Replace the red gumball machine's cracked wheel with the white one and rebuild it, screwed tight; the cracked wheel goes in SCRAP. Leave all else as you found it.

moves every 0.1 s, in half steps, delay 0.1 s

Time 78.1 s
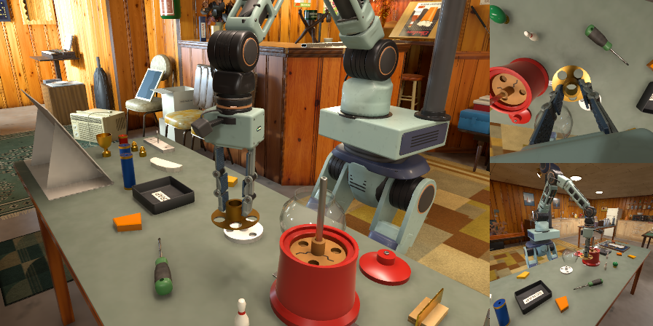C521 R496588413500600500409500540037e534460468

R487604507
R494594502
R498570501
R500546500
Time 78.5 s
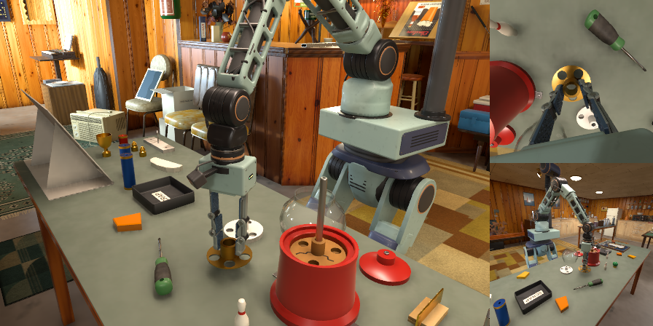C521 R494609414500600500409500541037e526472461

R502528499
R502518499
R500508500
hold
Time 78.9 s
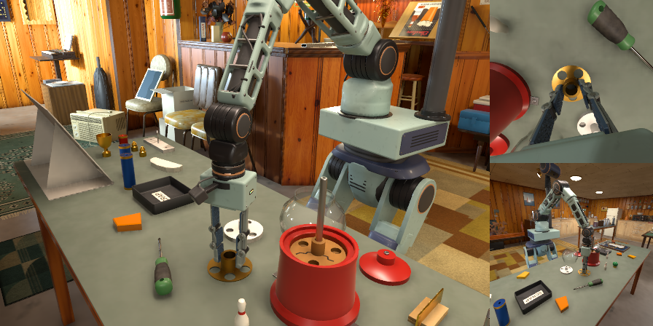C521 R494613414500600500409500540037e525474460

R500504500
hold
R500504500500500500518
hold
hold
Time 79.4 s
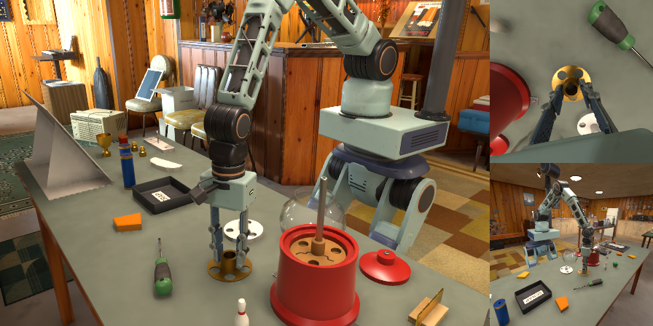C521 R494614414500600500409500540048e525475460

hold
R500496500
R500476500
R500452500
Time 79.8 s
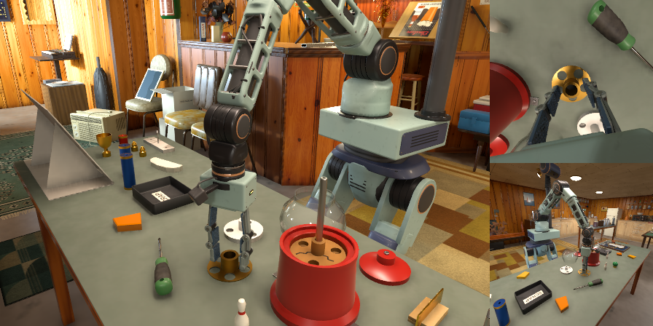C521 R494612414500600500409500540055e526473460

R501422502
R502400499e524446537
R511390493
R522390488
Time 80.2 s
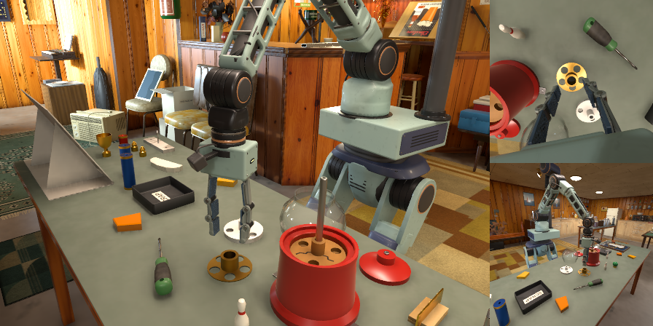C521 R495591413499600499409500540055e532462467

R539396477
R553402465
R557408464
R560408461
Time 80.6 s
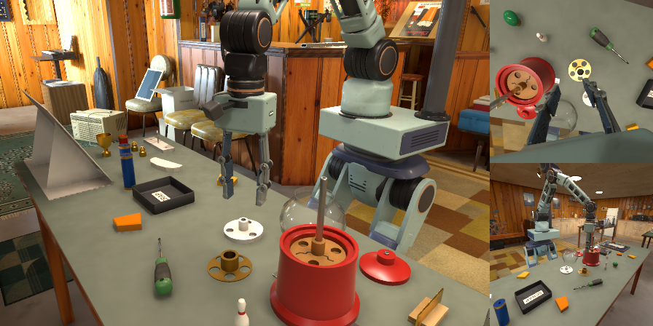C521 R505569407499600500408500540055e543451471

R562406461
R564414460
R575434453
R584460449
